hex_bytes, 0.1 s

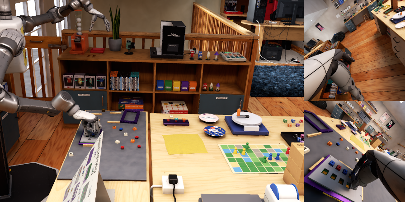R -270 764 1406, 17 98 -8, 98 -18 -2, 1, tips 18 39 122, 19 63 123, 7 49 68, -11 46 61. L -347 366 2176, 0 100 0, -93 0 -37, 104, tips 9 10 133, 25 -112 135, 6 -113 135, -11 -113 131. Base. Camera 804, 1 37 93, 100 -4 0

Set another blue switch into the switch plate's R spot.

800800800800800800FFE800800800800800800800800800800800800800800800800800800000800800800800800800800800800800800800800800800
